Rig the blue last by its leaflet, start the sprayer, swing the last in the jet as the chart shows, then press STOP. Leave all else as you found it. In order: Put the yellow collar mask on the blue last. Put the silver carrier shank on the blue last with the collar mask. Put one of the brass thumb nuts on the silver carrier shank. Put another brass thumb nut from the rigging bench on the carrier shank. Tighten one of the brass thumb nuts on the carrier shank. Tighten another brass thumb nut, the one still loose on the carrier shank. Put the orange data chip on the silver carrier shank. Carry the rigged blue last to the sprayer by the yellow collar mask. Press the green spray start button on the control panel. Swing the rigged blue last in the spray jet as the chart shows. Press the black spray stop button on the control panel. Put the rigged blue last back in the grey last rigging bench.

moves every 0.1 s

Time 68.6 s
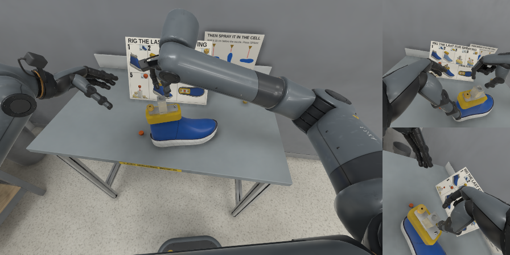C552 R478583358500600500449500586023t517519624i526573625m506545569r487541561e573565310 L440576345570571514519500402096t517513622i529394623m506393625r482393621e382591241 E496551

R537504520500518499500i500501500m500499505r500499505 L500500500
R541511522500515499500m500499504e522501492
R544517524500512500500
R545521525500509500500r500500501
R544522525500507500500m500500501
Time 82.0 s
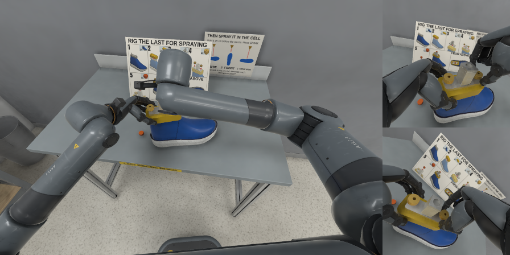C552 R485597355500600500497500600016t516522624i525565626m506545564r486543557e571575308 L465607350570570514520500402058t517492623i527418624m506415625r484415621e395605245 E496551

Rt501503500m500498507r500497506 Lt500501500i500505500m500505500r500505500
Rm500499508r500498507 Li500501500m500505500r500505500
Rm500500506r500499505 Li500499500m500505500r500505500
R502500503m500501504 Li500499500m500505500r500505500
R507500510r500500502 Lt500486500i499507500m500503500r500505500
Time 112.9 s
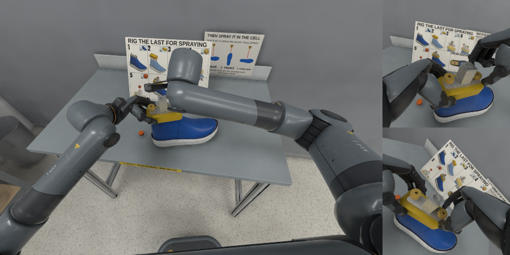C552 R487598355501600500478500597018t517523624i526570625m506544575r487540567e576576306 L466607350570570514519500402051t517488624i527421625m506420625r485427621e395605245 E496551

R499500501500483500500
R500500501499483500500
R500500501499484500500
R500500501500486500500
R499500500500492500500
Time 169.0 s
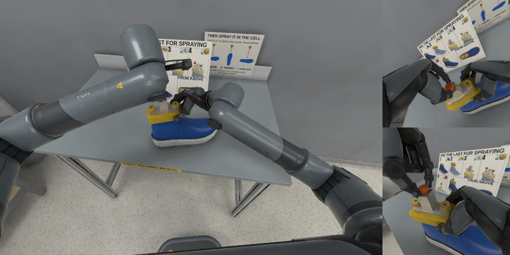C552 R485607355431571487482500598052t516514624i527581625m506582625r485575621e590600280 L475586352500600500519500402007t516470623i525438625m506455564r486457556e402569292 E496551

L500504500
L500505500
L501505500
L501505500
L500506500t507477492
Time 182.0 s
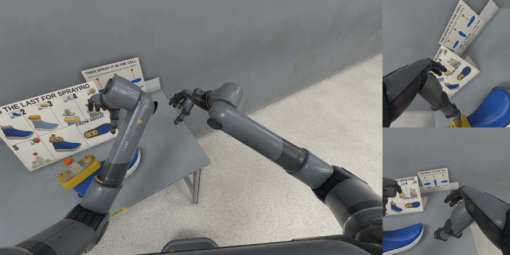C552 R485607355431571487482500598076t517500623i528593625m506593625r483593621e590600280 L421609345458589481559511420096t516513621i529394623m506393625r482393621e435617263 E496551

L477517464483486511500e524508487
L483515468484489509500e520506489
L489512473486491506500e516504491
L493508479489494504500e512502493
L496504487492496503500e508501496
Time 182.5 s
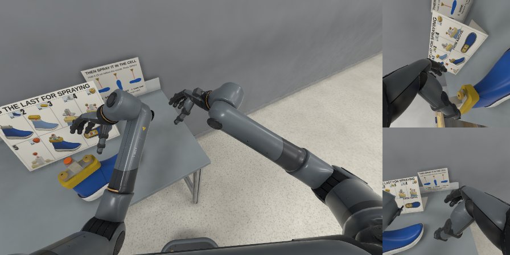C552 R485607355431571487482500598076t517500623i528593625m506593625r483593621e590600280 L412616328453573451573501431096t516513621i529394623m506393625r482393621e445620257 E496551

L499502494
hold
L500500500
hold
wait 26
R501500501501501499500 L499502499t500498501i500501501m500501500r500501500
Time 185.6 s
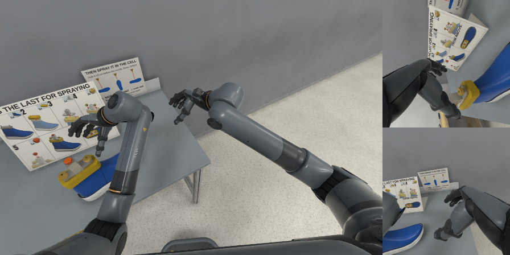C552 R485607355431571487482500598076t517500623i528593625m506593625r483593621e590600280 L412617326453571448574500433096t516513621i529394623m506393625r482393621e446620257 E496551

R507499508504503494500 L496512495t500489502i499510502m500506500r501506500
R514498516507506489500 L492523491m500511500r501510500
R517498520508508486500 L490529490t500489502i499506501m500501500r501507500
R517499519508509486500 L490529490t500498501m500501500r500501500
R517499519509509486500 L491524490500500501500i500501500m500503500r500502500
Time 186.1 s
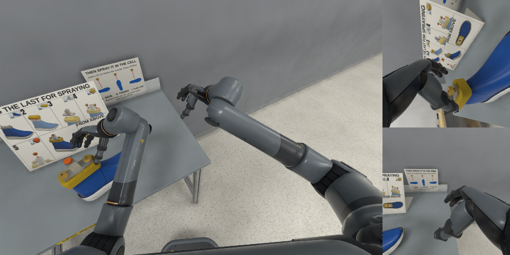C552 R493607363445583503492492599076t517500623i528593625m506593625r483593621e589598283 L408628322453571448574500433084t517501624i528402625m506398625r483402621e445622249 E496551

R519501517509508486500 L492520491t500493501i500504501m500505500
R526506508508508486500 L493517492t501482501i499509501m500506500
R533513497507507487500 L493516492t500501499i500500499m500502500
R538519484506506490500 L493515491t500499500i500502500m500503500
R539522475505505493500e529502465 L493514491t500511498i500495499m500499500
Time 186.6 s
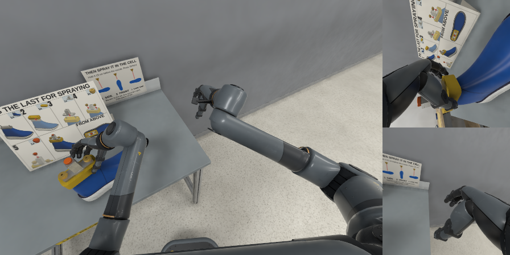C552 R509612365468592521502478598076t517500623i528593625m506593625r483593621e595597278 L404638318452570447574500433075t517497624i528407625m506404625r483404621e444624241 E496551

R539523472504504494500 L496509494t500506499
R539523472504503493500 Lm500499500
R539523473504503493500
R539524473503504494500
R539524473503504494500e521490459
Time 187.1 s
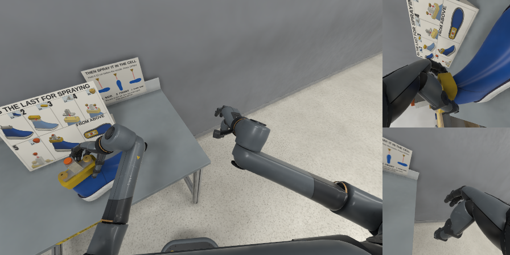C552 R531625350481593530506471595076t517500623i528593625m506593625r483593621e609596256 L403640317452570447574500433082t517502623i528404625m506404625r483404621e443624239 E496551

R538524473504504493500e519487460
R538524473504504493500
R539523473504504493500
R539524473504504493500
R539524473504504494500
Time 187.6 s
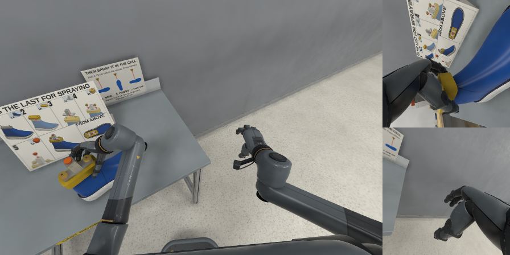C552 R552637335495592538508462592076t517500623i528593625m506593625r483593621e617588233 L403640317452570448574500433082t517502623i528404625m506404625r483404621e443624239 E496551

R539524473503504494500e505483465
R536522475503504494500e503484471
R522514485502502496500
R508506495
hold
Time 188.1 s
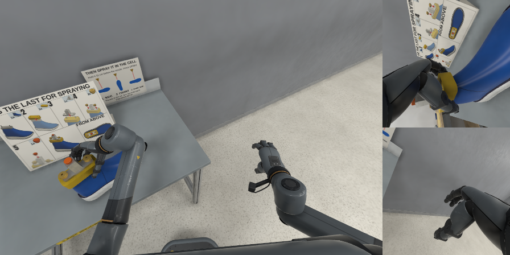C552 R566646325504591542509458590076t517500623i528593625m506593625r483593621e618582221 L403640317452570448574500433082t517502623i528404625m506404625r483404621e443624240 E496551

hold
hold
hold
Lt500494500i500505500m500505500r500505500
hold
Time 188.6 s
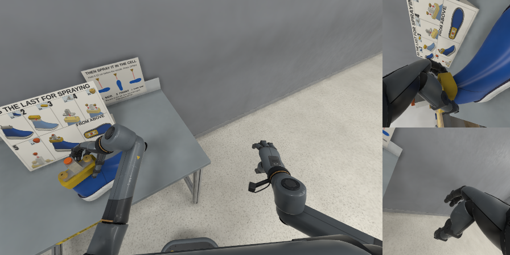C552 R566646325504591542509458590076t517500623i528593625m506593625r483593621e618582221 L403640317452570448574500433080t517502624i528405625m506405625r483405621e443624239 E496551

Lm500505500r500505500
Lt500495500i500505500m500505500r500505500
Lt500495500i500505500m500505500r500505500
Lt500495500i500505500m500505500r500505500
Lt500495500i500505500m500505500r500505500
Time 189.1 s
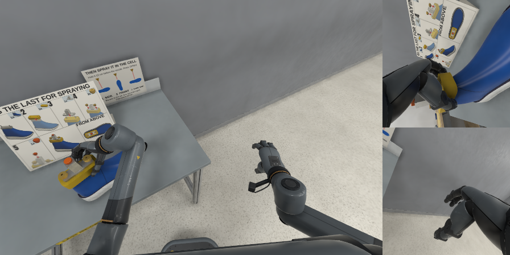C552 R566646325504591542509458590076t517500623i528593625m506593625r483593621e618582221 L403640317452570448574500433063t517493624i527413625m506413625r484413621e443624239 E496551

Lt500496500i500505500m500505500r500505500
Lt500501500i500505500m500505500r500505500
Lt500501500i500505500m500505500r500505500
L499500500i500505500m500505500r500505500
Li500505500m500505500r500505500
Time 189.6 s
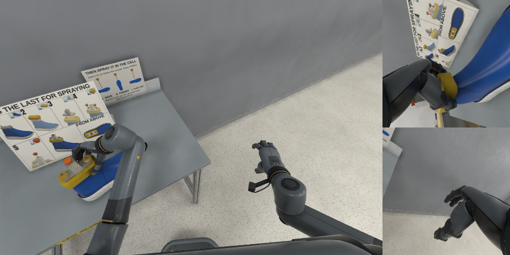C552 R566646325504591542509458590076t517500623i528593625m506593625r483593621e618582220 L403640317452570448574500433056t517493624i527420625m506420625r484420621e443624239 E496551

Lt500492500i500503500m500502500r500505500
Lt501475498i499510499m500505499r500503500
Lt503461492i499518496m500509497r500504499
Lt504458490i498521495m500511497r500506499
Lt504457489i498524495m500514497
Lm500514497
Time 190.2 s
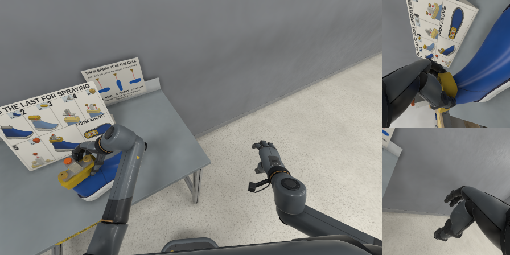C552 R566646325504591542509458590076t517500623i528593625m506593625r483593621e618582220 L403640316452570447574500433051t516490624i526422625m506421625r485421621e443624239 E496551

hold
Li498524494
hold
L499489499
L498469498500499500500
L491459489501496501500
L484463476501492500500
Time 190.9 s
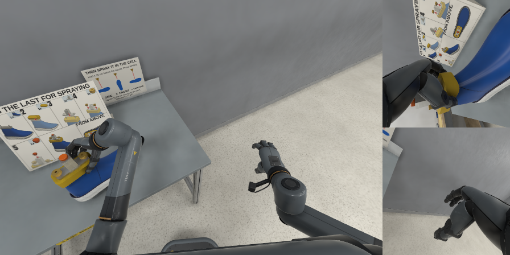C552 R567646325504591542509458590076t517500623i528593625m506593625r483593621e619582220 L401631314454570446576500435051t519490624i526422625m506422625r485423621e443624240 E496551

L476476464501489500500
L472484460501487500500t500457488
L470490460500487500500e490501484
L470491461500487501500e489500484
L471491461500487501500e491500485
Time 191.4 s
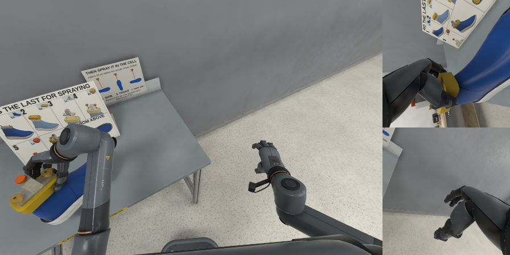C552 R567646325504591542509458590076t517500623i528593625m506593625r483593621e619582220 L386625294467571438588500453051t519490624i526422625m506422625r485423621e439624233 E496551

L472491461500487500500e493501488
L472491460500487500500t499457488e492500488
L472491460500488500500e492500488
L473492458500488500500e493499486
R501500499 L476493457500489500500e495499483
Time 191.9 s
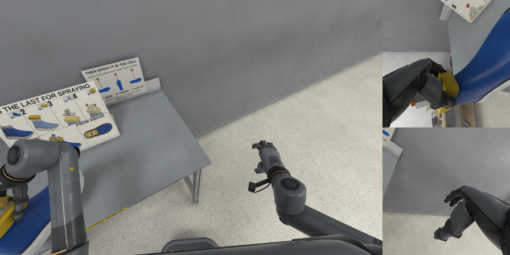C552 R567646325504591542509458590076t517500623i528593625m506593625r483593621e619582220 L371622272483571432597499475051t518490624i526422625m506422625r485422621e436624226 E496551

L480494455500490501500e498498480
L483495455500492501500e501498478
L484495454500492500500e501498477
L485495453500492500500t499458488e502497478
L484496453500492500500e502497479
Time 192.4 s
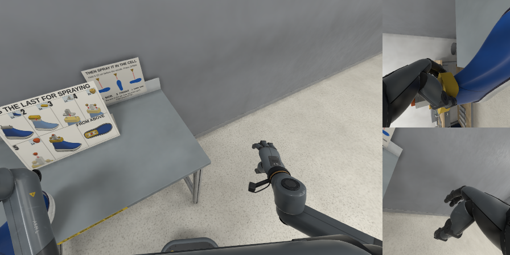C552 R567646325504591542509458590076t517500623i528593625m506593625r483593621e619582220 L360622247494571430600500491051t518490624i526422625m506422625r485422621e436622214 E496551

L484496453500492500500
L488496464500494501500
L496496483
hold
hold
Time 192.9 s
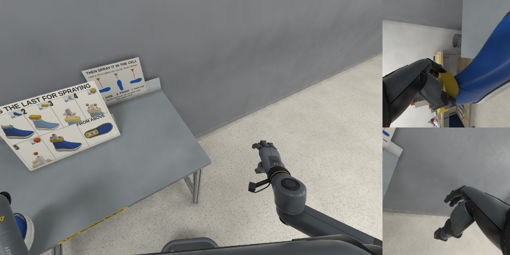C552 R567646325504591542509458590076t517500623i528593625m506593625r483593621e619582221 L355622232500571430600500500051t517490624i526422625m506422625r485422621e437621209 E496551

L502495503500500500500
hold
hold
hold
hold
